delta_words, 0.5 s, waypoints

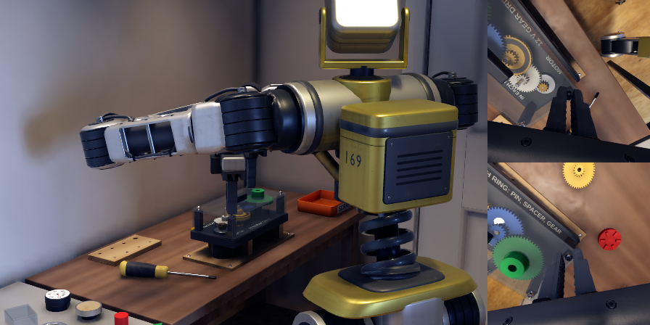R 13 471 1746, 0 100 0, -36 0 93, 13. L -26 468 1527, 0 100 0, 10 0 -99, 8. Base. Camera 600, 0 24 97, 100 0 0

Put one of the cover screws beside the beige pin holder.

R right 60 up 32 near 38 ccw 11 open 3 L left 50 up 23 away 3 cw 23 close 8 B500500500
